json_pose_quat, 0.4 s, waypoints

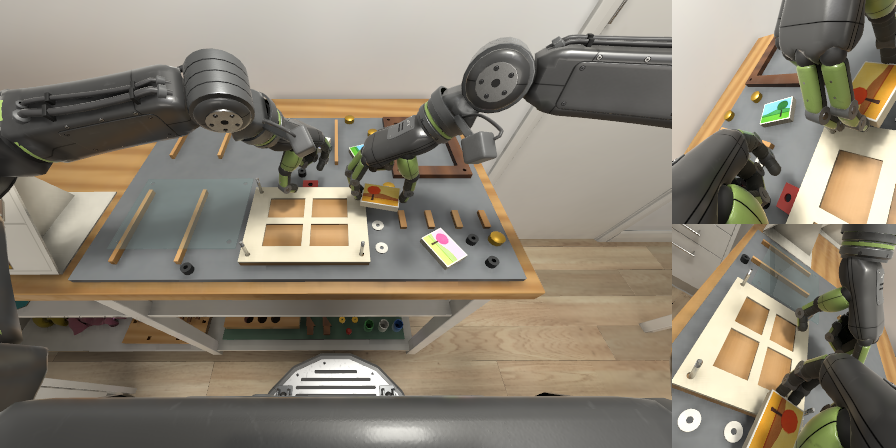R 402 -78 77, -1 -2 -100, 21 98 -2, 61, tips 15 7 125, 24 84 126, 6 84 125, -10 40 58, -21 40 53. L 446 52 68, -1 1 -100, -79 62 2, 37, tips 15 -11 114, 15 -83 115, 6 -43 71, -10 -40 62, -21 -40 56. Base. Head 0 54. Camera 95 0 409, 59 0 -81, 0 -100 0
{"right": {"position": [0.402, -0.078, 0.077], "rotation": [0.006, -0.106, -0.994, 0.009], "gripper": 0.061, "thumb": [0.015, 0.007, 0.125], "index": [0.024, 0.084, 0.126], "middle": [0.006, 0.084, 0.125], "ring": [-0.010, 0.040, 0.058], "little": [-0.021, 0.040, 0.053]}, "left": {"position": [0.446, 0.052, 0.068], "rotation": [0.001, 0.438, -0.899, -0.008], "gripper": 0.037, "thumb": [0.015, -0.011, 0.114], "index": [0.015, -0.083, 0.115], "middle": [0.006, -0.043, 0.071], "ring": [-0.010, -0.040, 0.062], "little": [-0.021, -0.040, 0.056]}, "base": [0.000, 0.000, 0.000], "head": [-0.003, 0.942]}

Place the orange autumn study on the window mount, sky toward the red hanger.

{"right": {"position": [0.372, 0.011, 0.074], "rotation": [0.004, -0.048, -0.999, 0.006], "gripper": 0.047, "thumb": [0.015, 0.021, 0.124], "index": [0.023, 0.078, 0.126], "middle": [0.006, 0.076, 0.124], "ring": [-0.010, 0.042, 0.057], "little": [-0.021, 0.040, 0.052]}, "left": {"position": [0.536, 0.051, 0.088], "rotation": [-0.001, 0.519, -0.854, -0.007], "gripper": 0.039, "index": [0.015, -0.084, 0.115], "middle": [0.006, -0.044, 0.074], "ring": [-0.010, -0.040, 0.065], "little": [-0.020, -0.039, 0.059]}, "head": [0.000, 0.941]}
